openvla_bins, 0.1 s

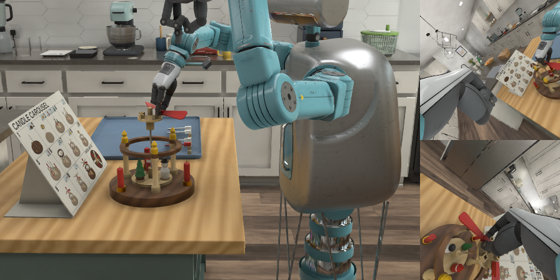R -144 -86 1530, -19 91 37, -46 25 -85, 1, tips 15 35 124, 16 57 126, 7 45 62. L -67 -215 1116, -22 89 40, 86 37 -34, 0, tips 21 -44 80, 17 -47 124, 6 -43 74. Base. Camera 626, 0 -96 -30

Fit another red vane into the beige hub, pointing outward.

128 128 128 128 127 128 0 128 128 128 128 128 128 128 128 128 128 128 128 128 128 128 0 128 128 128 128 128 128 128 128 128 128 128 128
